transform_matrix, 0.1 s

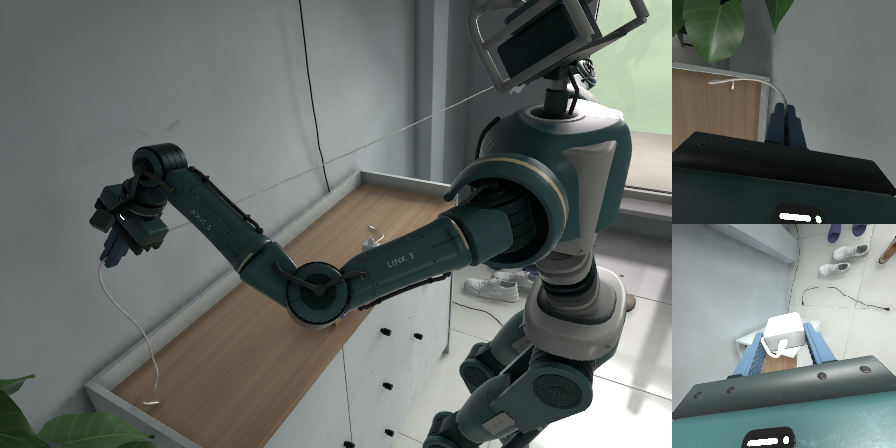R 275 -823 374, 46 -13 -88, -88 -23 -42, 53. L 600 551 388, 56 29 -77, 82 -9 56, 3. Base. Camera -104 895 809, 49 -71 -50, -84 -53 -8
right matrix: 0.148 -0.878 0.455 0.275 -0.963 -0.232 -0.135 -0.823 0.224 -0.419 -0.880 0.374; gripper: 0.053
left matrix: -0.092 0.824 0.560 0.600 0.951 -0.093 0.294 0.551 0.294 0.560 -0.775 0.388; gripper: 0.003
base: 0.000 0.000 0.000

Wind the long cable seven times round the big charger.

right matrix: 0.143 -0.879 0.455 0.279 -0.963 -0.229 -0.140 -0.819 0.227 -0.418 -0.880 0.378; gripper: 0.044
left matrix: -0.094 0.824 0.559 0.599 0.951 -0.092 0.296 0.553 0.295 0.559 -0.775 0.388; gripper: 0.004
